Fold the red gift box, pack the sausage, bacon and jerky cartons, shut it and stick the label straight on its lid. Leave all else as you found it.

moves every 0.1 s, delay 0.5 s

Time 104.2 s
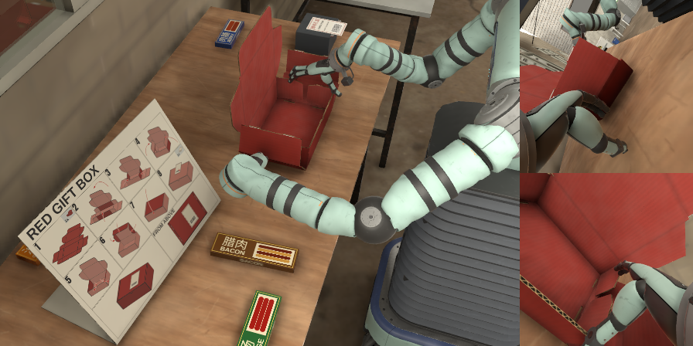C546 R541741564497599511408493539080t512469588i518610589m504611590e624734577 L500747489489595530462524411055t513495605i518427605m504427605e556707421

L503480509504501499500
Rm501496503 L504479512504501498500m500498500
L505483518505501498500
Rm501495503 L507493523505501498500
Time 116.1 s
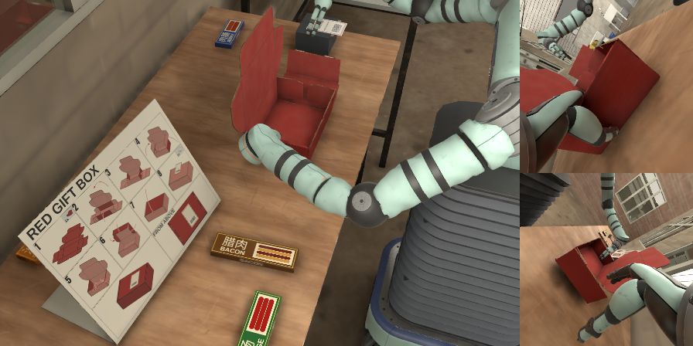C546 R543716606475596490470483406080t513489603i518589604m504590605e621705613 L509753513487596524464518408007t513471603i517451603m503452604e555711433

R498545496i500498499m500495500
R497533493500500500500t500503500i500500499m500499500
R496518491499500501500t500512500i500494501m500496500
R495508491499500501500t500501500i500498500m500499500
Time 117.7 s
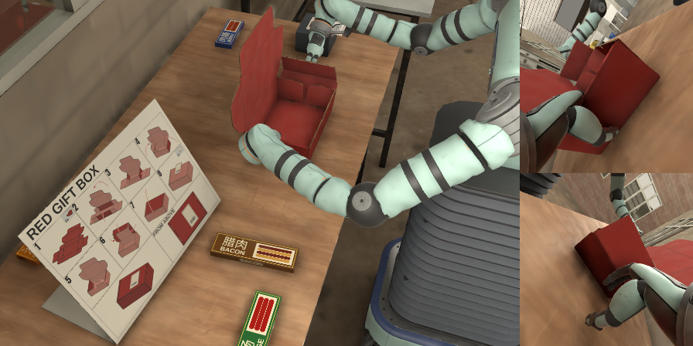C546 R538745591473595483471475408054t513506604i518573605m504573605e620722597 L509753513488596524464518409007t513471603i517451603m503451604e556711433

R493481485495499502500
R491490479494499501500
R489501474495499501500i500506501
R489511474497499501500i500515501m501502500
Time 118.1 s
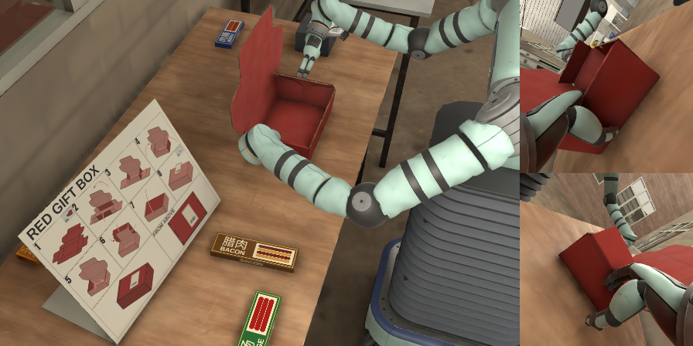C546 R535741582471593477473470409054t513506604i518573605m504572605e618722594 L508753512488596524464518409007t513471603i517451603m503451604e555711433

R491517479i500516501m501500500
R495511489i500508499
R498504497
R499501500500500500500i501500500
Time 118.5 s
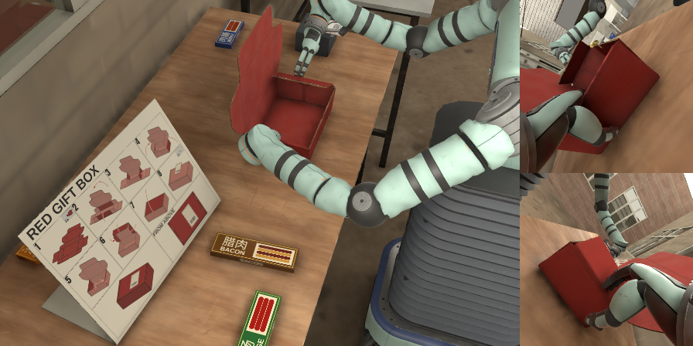C546 R533734576469590471475462411048t513506604i518561604m503572605e616721593 L508753512488596524464518409007t513471603i517451603m503451604e556711433

Ri500496500
Ri500495500
Ri500496500
R498501500i500497501
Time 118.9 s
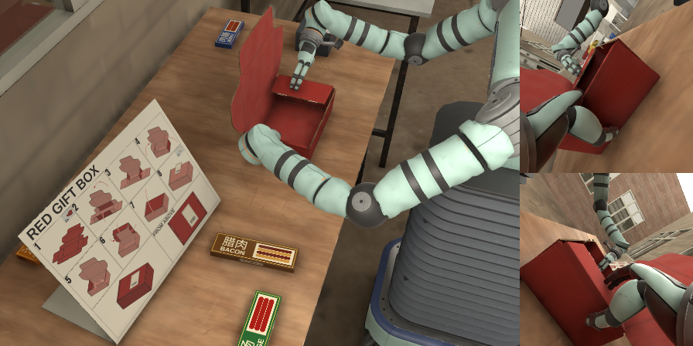C546 R529738568468589468476460412057t513506605i517577605m504574605e614723588 L508753513488596524464518409007t513471603i517451603m503451604e555711433

R496503501i500497501
hold
R497501500
Ri500498500
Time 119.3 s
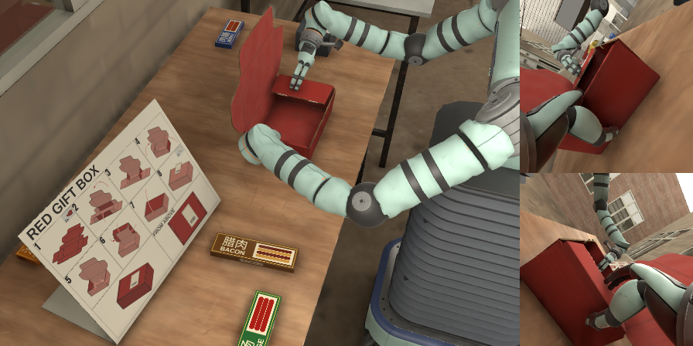C546 R530738568468589467477459412056t513506604i518576605m504573605e614723588 L508753513488596524464518408007t513471603i517451603m503451604e555711433

hold
hold
hold
R499509496503501499500t500505500i500501500m500495500
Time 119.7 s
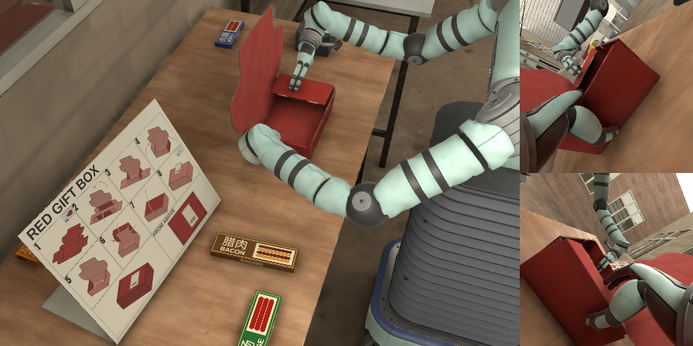C546 R529739568468589467477459412055t513506604i518574606m504573605e614723588 L508753513488596524464518408007t513471603i517451603m503451604e555711433

R499517492507502497500e502506490
R498519494510503496500t500505500m500495500
R498518497512503496500t500501500i500499500m499500500
R498516499514503495500t501507500i500495500m500499500
R498513500515503494500
R498510500514503495500t501507500m500497500
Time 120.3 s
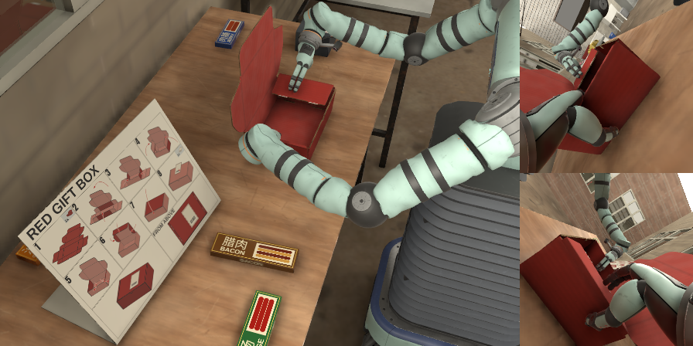C546 R529740567469590469476461411054t513506604i518573606m504572605e614723587 L508753513488596524464518408007t513471603i517451603m503451604e555711433

R498507499512503496500t500507499i500495500m500496500
R498504499509502497500t500508499i500494500m500496500
R498502500506501498500t500509499i500494500m500495500
Rt501509499i500495499
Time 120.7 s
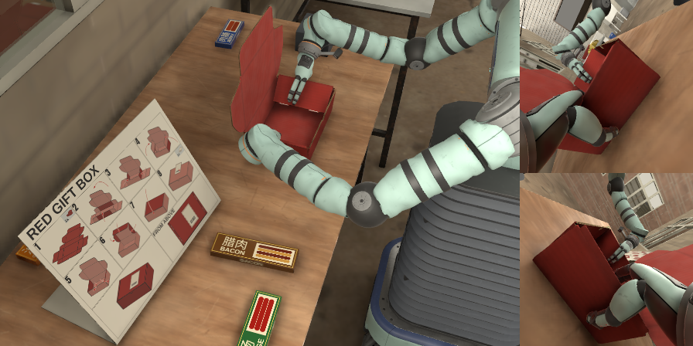C546 R529748567474596487470479407049t513509604i518573605m503570605e614725585 L508753513488596524464518408007t513471603i517451603m503451604e555711433

R498501498501500499500t501508499i499495499m500497499 Li500500501
Rt501508498i499495499m500497499
Rt501510498
R498500499i500495499
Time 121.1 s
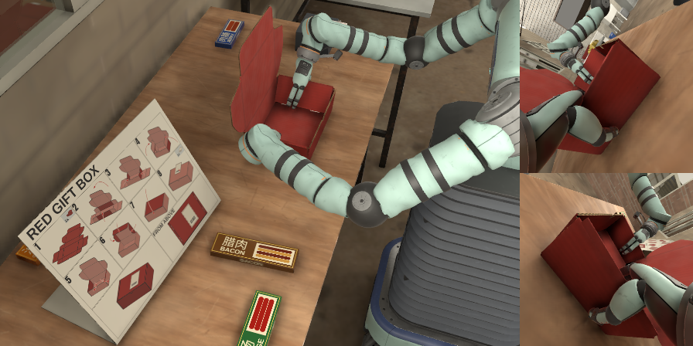C546 R529751567480598505465498406039t513515604i518567606m503566605e613724585 L508753512488596524464518408008t513471603i517451603m503451604e555711433

R499500500498500500500t501511498i500494499m500497499
R499500501497499501500t501516497i500490499m500493499
R500499502495499502500t501517497i500489499m500492499
R500499504494499502500t501518496i500489498
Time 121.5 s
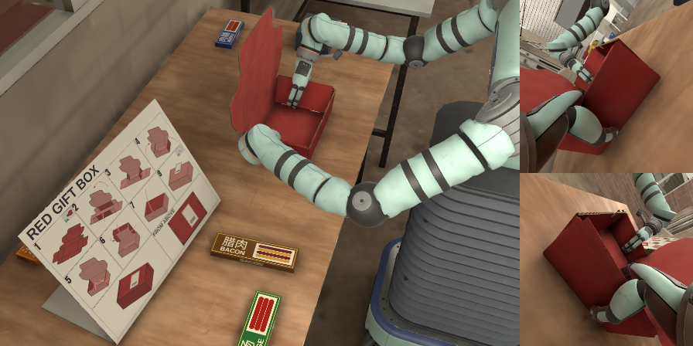C546 R529751568481598508465500406034t513518604i518565605m503564605e612723585 L508753512488596524464518409008t513472603i517451604m503451604e556711433

R500499504494499502500t502519495i500488498m500492499
R501499504494499502500t502519494i499487497m500491498
R501499504493498502500t502519494i499486496m500490497
R500499504493498502500t502519494i499485496m501489497
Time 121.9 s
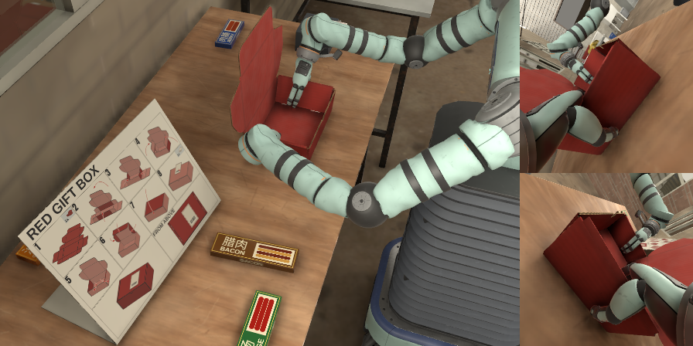C546 R529751568480598505466498406032t513519604i518564605m503563604e613723585 L508753512488596524464518409008t513472603i517451604m503451604e555711433

R500499503494499502500t502518494i500484496m501489496
R500499503496499502500t502519493i500484495m501488496
R500500503t502520492i500483494m500488495
R500500503499500500500t502521491i499483494m500488495
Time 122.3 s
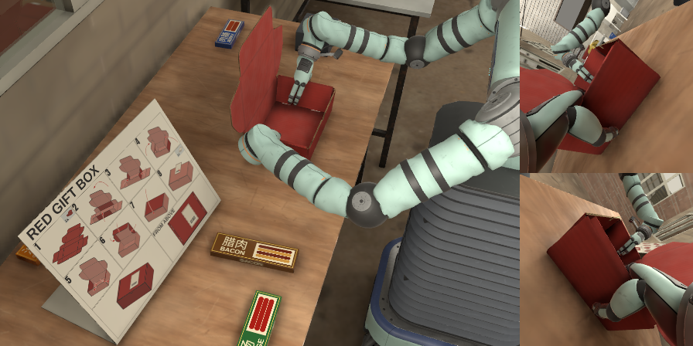C546 R529751569477597496467489406023t513525603i518560605m503560605e614724586 L508753512488596524464518409008t513472603i517451604m503451604e556711433

Rt502522491i499482494m500488495
R500499502501500500500
R499500501502501499500t503523490i499482494m500487495
R498502500503501499500t503524489i499481493m500486494
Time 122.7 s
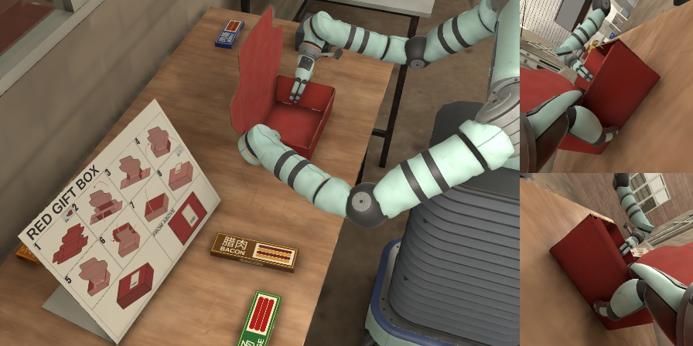C546 R530751570474596488470480407017t513527603i518558605m504557605e615725586 L508753512488596524464518409008t513471603i517451604m503451604e555711433

hold
hold
hold
hold
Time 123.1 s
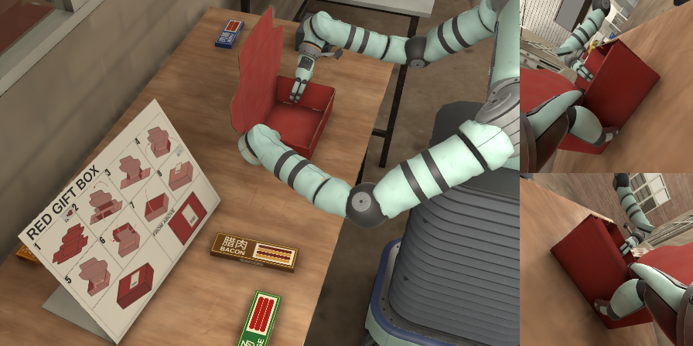C546 R530751570475596489470481407013t513529603i518555605m504555605e615724587 L508753512488596524464518409008t513471603i517451604m503451604e555711433

hold
hold
hold
hold
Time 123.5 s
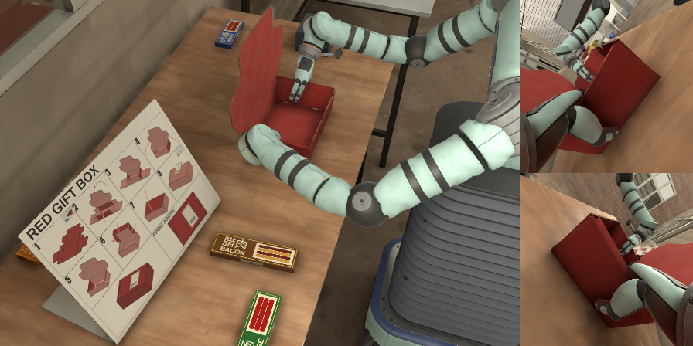C546 R530752570476597492469484406010t512530603i516552604m503552604e615724587 L508753512488596524464518409008t513471603i517451604m503451604e555711433

R499502500t502518493i501489496m500492496
R499505500t501514495i501492497m500493497
R498507500t501510497i501494498m500495498
R499510501t501508498i500496499
R499513501t501506499i500497499m501496498
R499514501m501498499
R499515501i500498500 L500518500
R499515502t501506498m500499500
R499515502i500501500
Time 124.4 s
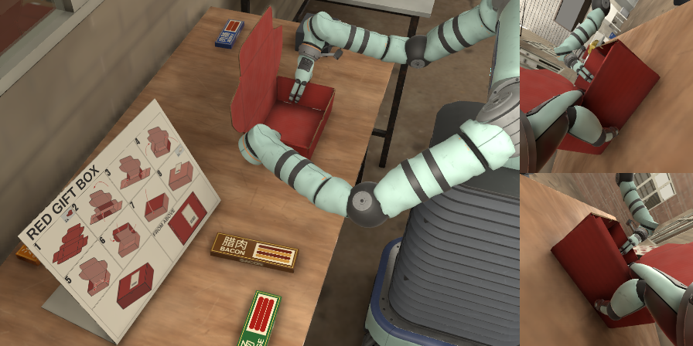C546 R530752570475597492469484406011t512529603i518553604m503552605e615724586 L509753512488596524464518408008t512471603i517451604m503451604e555711433

Rt502506499
hold
R499514503t502506499
hold
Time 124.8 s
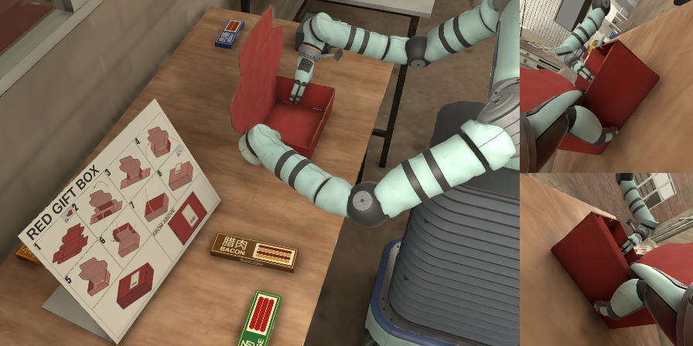C546 R530752570476597492468485406012t512527604i518551604m504551604e614724586 L509753512488596524464518408008t512471603i517451604m503451604e555711434

R499515503
hold
R499515503
R499516503
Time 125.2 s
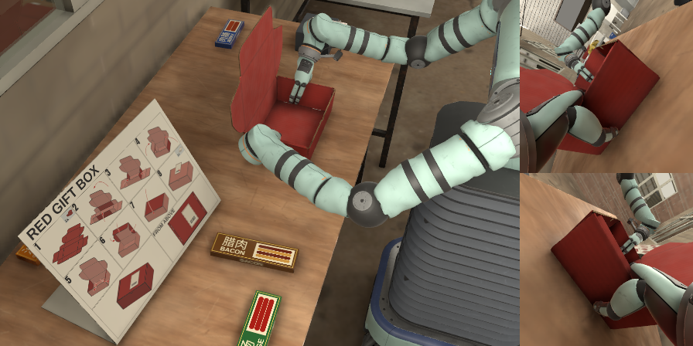C546 R530753570476597493468485406013t512526604i518552604m504552604e614724586 L509753512488596524464518408008t512471603i517451604m503451604e555711434

hold
R499516503
L499519500
hold
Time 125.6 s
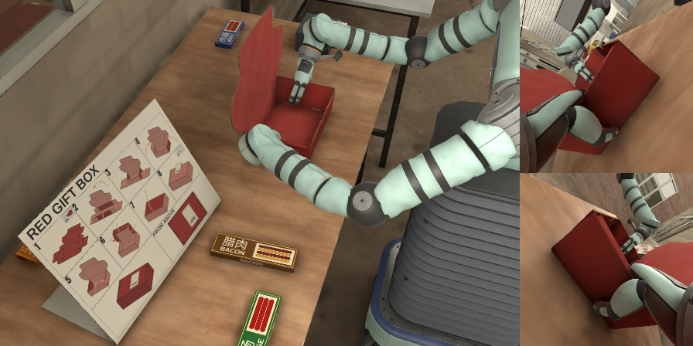C546 R530753570476597493468485406013t512526604i518552604m504552604e614724586 L509753512488596524464518408008t512471603i517451604m503451604e555711434

hold
R499508503t502509498i500498500
R499501502t503518494i499492498m500496499
R499500502t504528488i499486495m500492497
Rt504529486i499486494
Rt504530485i500489495m500493497 L500518499
Rt504531485i500491496
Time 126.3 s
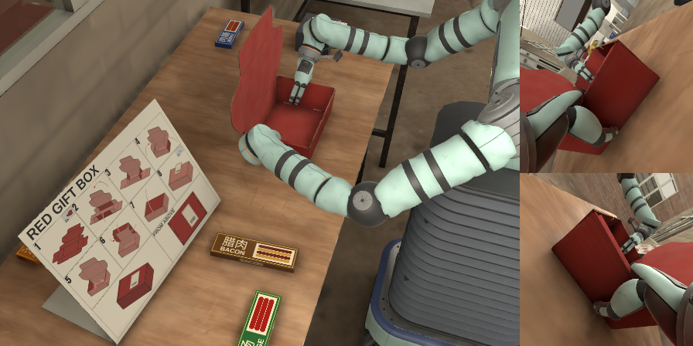C546 R530753570476597493468486406013t512526604i518552604m504551604e614724586 L509753512488596524464518408008t512471603i517451604m503451604e555711434

hold
hold
Rm501495498
Rt503530484
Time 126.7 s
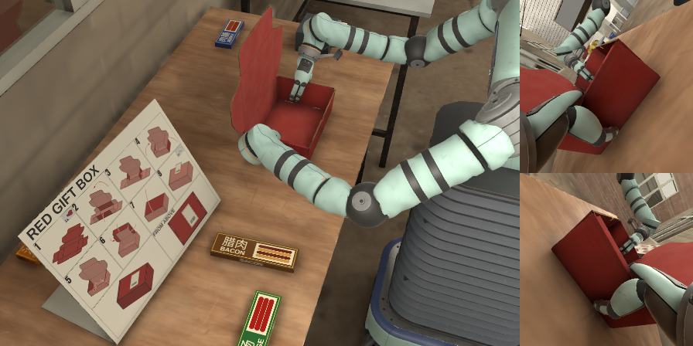C546 R530753570476597494468486406005t513528604i517545602m503546603e615724587 L508753512488596524464518408008t512471603i517451604m503451604e555711433

Rt502527487i500493497m501496498
R499505500t501521491i500497499m500498499
R499508500t501517494i500499500m500499500
R499510500t500514495i500502501m500500501
R499513500t500512496i500503501m500501501
R499515501t501511496i500501500
R499515501t502510497i500501500m500501500
R499516501t502509498
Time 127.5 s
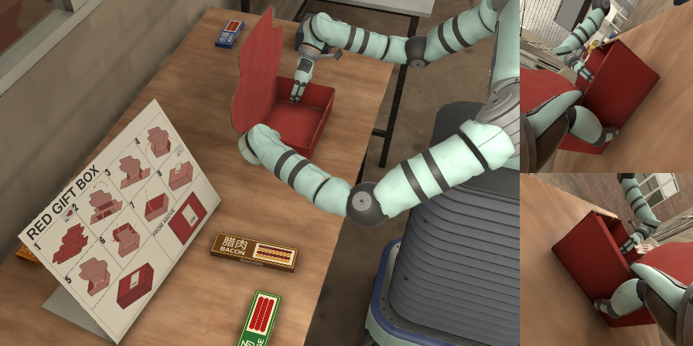C546 R530753570476597494468486406004t513529604i517546603m504546603e615724586 L508753512488596524464518408008t512471603i517451604m503451604e555711433

hold
R499516502t502509498i500501500m500501500
Ri500501501 L499519500
R497502501500500499500
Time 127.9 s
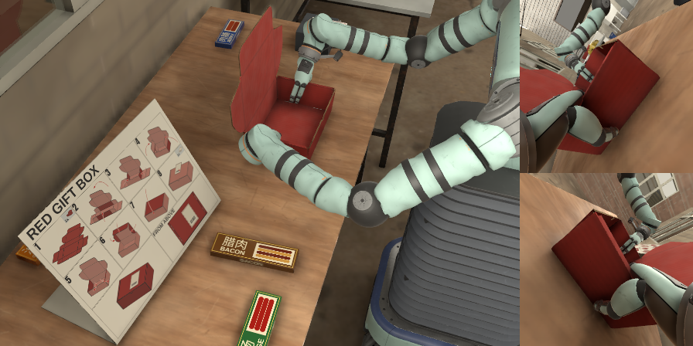C546 R530753570476597494468486406008t512527604i517548604m504547604e615724586 L509753512488596524464518408008t512471603i517451604m503451604e555711434

hold
hold
Rt501508498
L500519499
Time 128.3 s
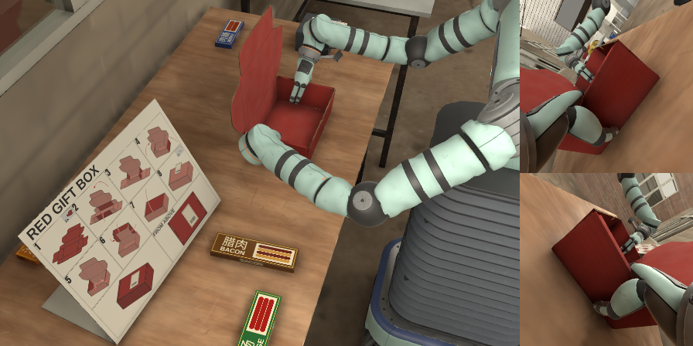C546 R530753570476597493468486406009t512526604i517548603m504548604e614724586 L509753512488596524464518408008t512471603i517451604m503451604e555711434

hold
hold
Ri500501500
hold
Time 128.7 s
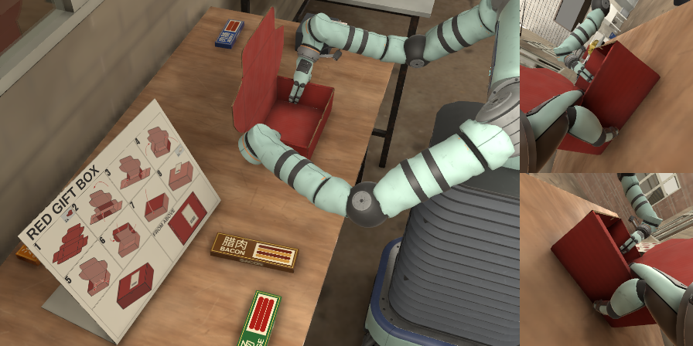C546 R529753570478597495467487406009t513527604i517549604m504548604e614724586 L508753512488596524464518408008t513472603i517451604m503451604e555711433

Rt500508498
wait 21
R498502500t501507498m500501501 L500510499
Rt500501499i500505500m500506501 L500502498t500502500i500495500m500495501
R499501500t500491500i500512501m499514501 L499501499t500511501i500487501m500490501
R501497500t500485500i500516501m500514501 L500498499t500517501i500483501m500486501
R502479500t500485500m500513500 L501480499t500515501i500486501m500485501
R502460500499500501500t500491500i500507500 L501461499m500490500
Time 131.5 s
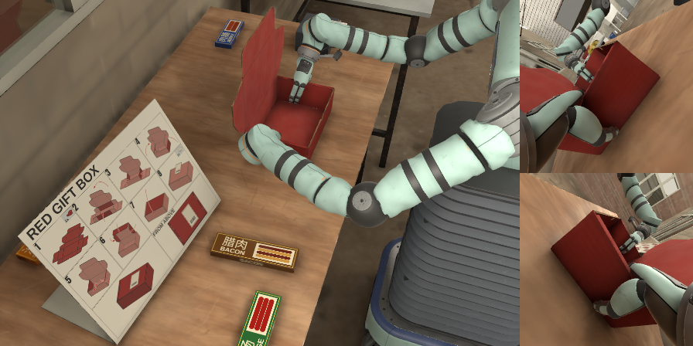C546 R529753570477597495467487406010t513527605i518550604m504548604e614724586 L508753512488596524464518408008t512472603i517451604m503451604e555711434

R502461500499504500500 L503460500500496500500i500497500
R502471499499509499500 L503471500500491498500
R501483499498513498500 L501483500500487497500
R501491500498516497500 L500492500499484497500
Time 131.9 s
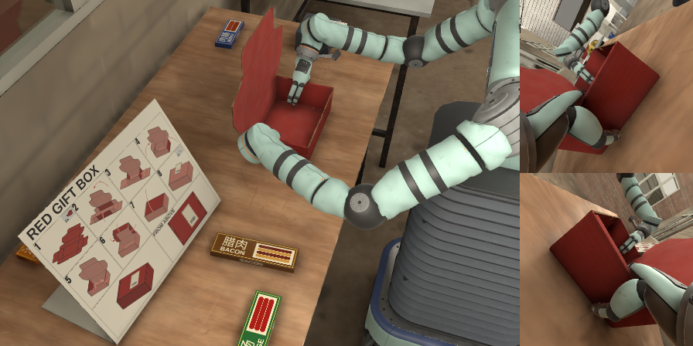C546 R528753570477597494467487406028t513520605i518561605m503560605e614724587 L508752512487596523463517408026t512480604i517440605m503442605e555711432

R501494500498517497500e504506495 L501495501499483497500
R501495499498517498500 L501494501499482497500
R501495499498518498500 L501494500499482496500
R501494500499518497500 L501494500499483497500
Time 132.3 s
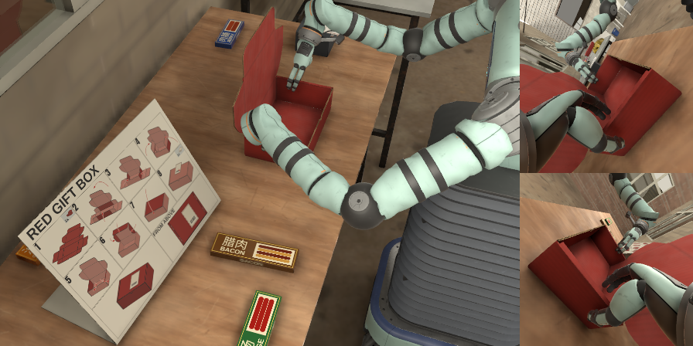C546 R529738570477597495461486409044t513511604i518568605m504567605e614721591 L508737512486597522470517406044t512489605i518432606m503433605e553705427

R501495500499517497500 L501494501499483497500
R500495500499517498500 L501494501499483497500
R501495499498517498500 L502495500499483497500
R502495499498517497500 L503495499499482497500
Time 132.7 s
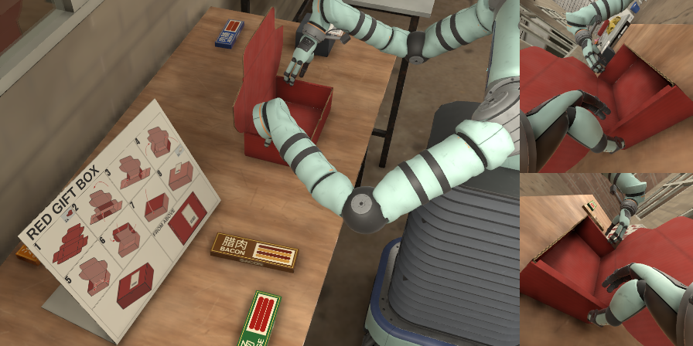C546 R529735570480598498439486422044t513511604i518568605m504567605e616723590 L508734512486598517496516401044t512489605i518432606m503432605e553703423

R503495499499517497500e499504491 L503495499499482496500
R504495498499517498500 L504496499499483496500
R505496498499517498500 L504496499499483497500
R504496499499518497500 L504496499499482497500
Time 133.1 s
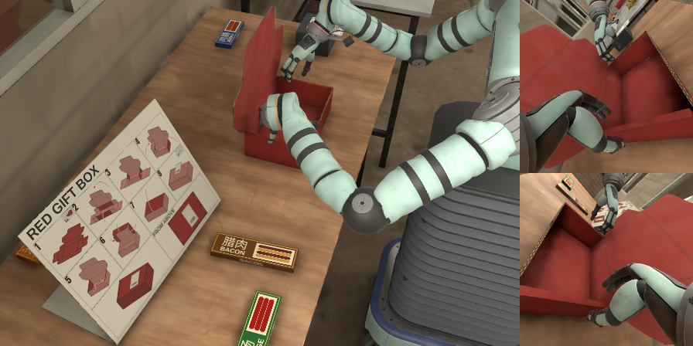C546 R529732570484599501420487442044t513511604i518568605m504567605e618725589 L508732512487598511523514404044t512489605i518432606m503432605e553701422

R504496499499518497500 L505496498499482497500
R504495498499517497500 L504495498499483497500
R505495498499517497500e496499494 L504495499498483496500
R505495498499517498500e496497500 L504496499498482496500
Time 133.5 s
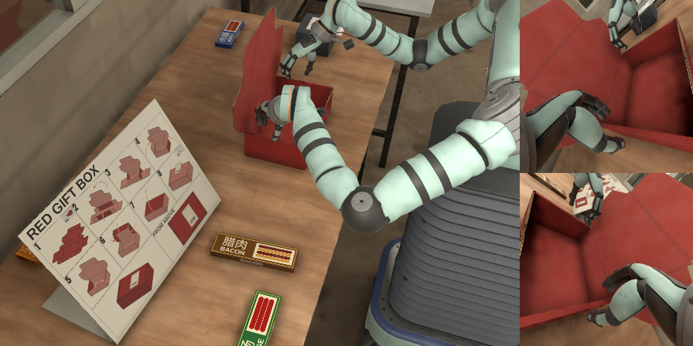C546 R530731570488599502407489466044t513511604i518568605m504567605e618727586 L509730511490599506549510413044t512489605i518432606m503432605e553700422

R504496499498517498500e495496503 L504496499499482497500
R504496499498517497500e493495501 L504495498499483497500
R504495499499517497500e492496494 L504495498498483497500
R504495499499516497500e493497492 L504495498498484497500
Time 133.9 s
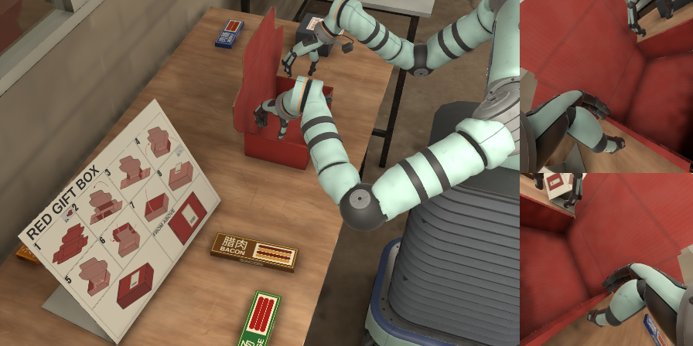C546 R531729569493600502401493492044t513511604i518568605m504567605e617728581 L510729511493600503570507429044t512489605i518432606m503432605e552700423

R503497499499510498500e495498496 L503497499499490498500
hold
hold
hold
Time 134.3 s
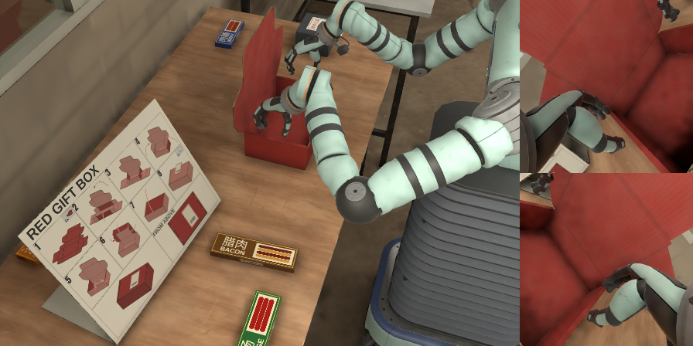C546 R533728569498600501402497519044t513511604i518568605m504567605e615727581 L512728510499600500587501451044t512489605i518432606m503432605e550699427

hold
hold
R503498500 L503497500
R504497500
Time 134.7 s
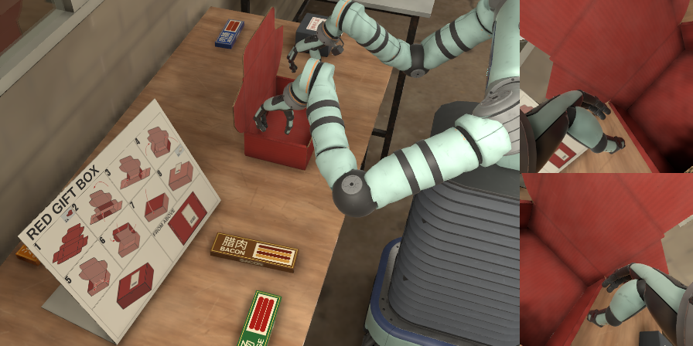C546 R534727568500600500406500534044t513511604i518568605m504567605e613726579 L513727509502600498594498465044t512489605i518432606m503432605e549699430

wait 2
R500500500 L501500500
R499508502 L500508502501499500500
R498515504500500499500 L500515505502498500500
R498515503 L501515504501498500500
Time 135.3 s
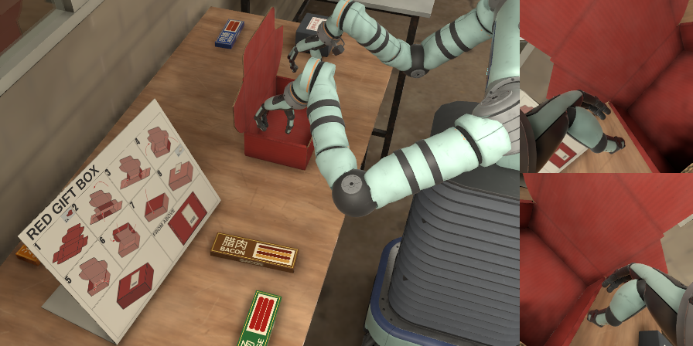C546 R534727568500600500406500534044t513511604i518568605m504567605e613726579 L513726509502600498594498465044t512489605i518432606m503432605e549698430

R500512501 L501513502
R502510500 L501510500
R502508500 L501508499
R501507500 L502507500
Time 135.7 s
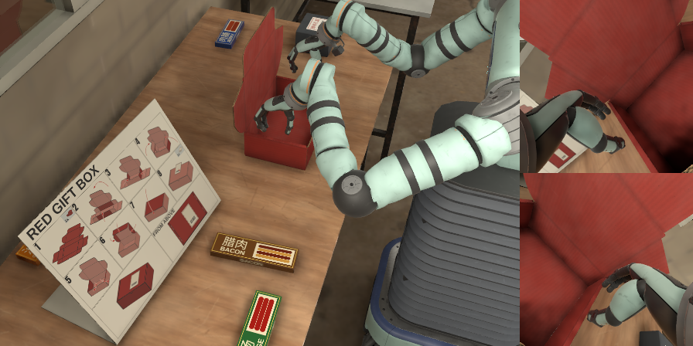C546 R534728569500600500406500534044t513511604i518568605m504567605e614727579 L513728509502600499594498465044t512489605i518432606m503432605e549699430

R500509500 L501509500
R500510501
Ri500498500 Li501502500
Ri501497500 Li501503500
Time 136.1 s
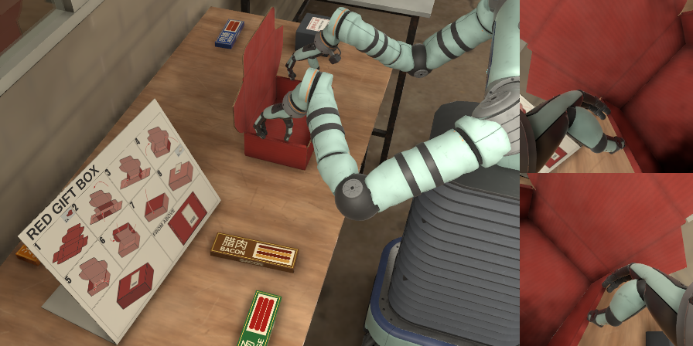C546 R533734569501600500406501534044t513511604i518568605m504567605e616728581 L513735511502600499594498467044t512489605i518432606m503432605e551703431

L500509500
Ri501497500
R500509501
R500511501t499499501i500496501 L500512500i500503500
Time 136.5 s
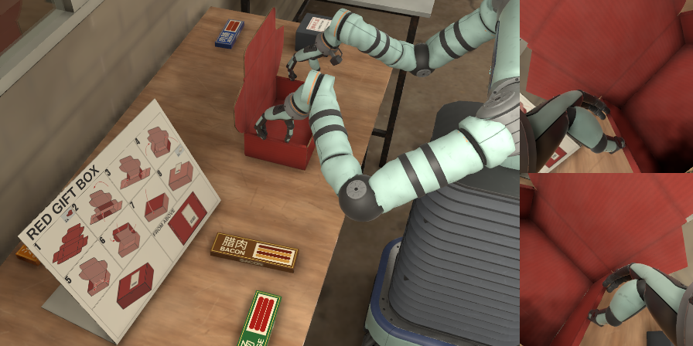C546 R534735569500600500406500534044t513512604i517570605m504567605e616728581 L513735511501600500594500467045t512489604i517431605m503432605e551703431

R500513501 L500514500
R500514501 L500515500t501499500
L500516500
R499515502t499497500i500495500 Li501504501
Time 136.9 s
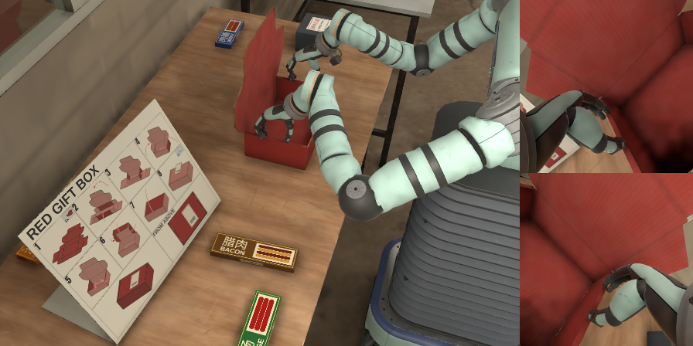C546 R534735569501600500406501534044t513511604i518569605m504567605e616728581 L513735511501600500594499467045t513489604i518431605m503432605e551703431

R499516502i500494500 Li501505501
L499517499
Rt499497501i501494500
Ri501493500 L499517500t501500501i500506501
